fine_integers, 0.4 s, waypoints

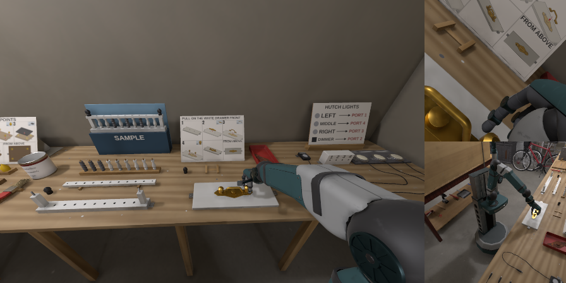R 528 121 904, 0 0 -100, 98 22 0, 16, tips 6 25 125, 24 66 126, 7 45 69. Base. Head 12 31. Camera 28 191 1451, 84 17 -52, 20 -98 0
52770,12126,90434,19622,24533,10,1559,577,2472,12495,2443,6550,12625,678,4512,6880,0,0,0,2015,5434

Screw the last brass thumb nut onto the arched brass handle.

52798,12114,90416,19625,24528,7,0,696,4136,12315,2451,4867,12297,677,4506,6847,9,1,-4,2008,5453
